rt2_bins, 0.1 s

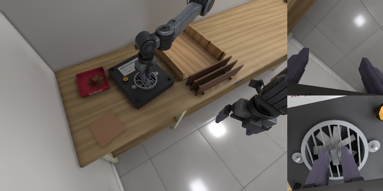R 359 -370 78, 0 0 -100, -89 45 0, 26. L 483 35 162, 0 0 -100, 0 100 0, 94. Base. Camera 764 -181 628, -46 -23 -85, -43 90 -1

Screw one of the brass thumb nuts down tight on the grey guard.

0 126 128 134 128 128 141 158 128 128 128 128 128 128 0 128 128 128
